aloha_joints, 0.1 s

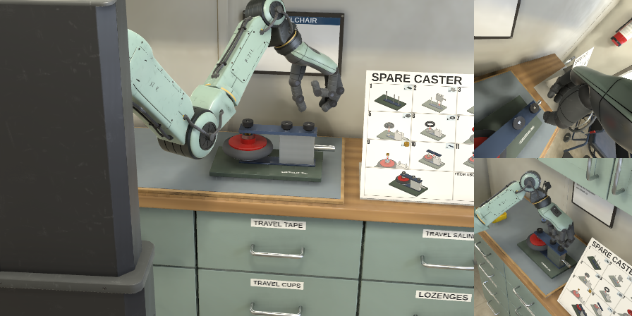R joints 27 36 90 -26 -97 36, 638 -374 1095, 0 0 -100, 29 -96 0, 34, tips 19 30 148, 31 83 150, 8 82 150, -14 48 80. Torso joints 748. Base. Camera -1099 -354 1788, 90 8 -43, 9 -100 0
[0.480, 0.625, 1.573, -0.451, -1.700, 0.624, 0.29, 0.019, 0.030, 0.148, 0.031, 0.083, 0.150, 0.008, 0.082, 0.150, -0.014, 0.048, 0.080, 0.748, 0.000, 0.000, 0.000]

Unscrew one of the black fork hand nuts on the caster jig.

[0.478, 0.617, 1.572, -0.450, -1.690, 0.629, 0.30, 0.019, 0.030, 0.148, 0.031, 0.082, 0.150, 0.008, 0.082, 0.150, -0.014, 0.049, 0.080, 0.748, 0.000, 0.000, 0.000]
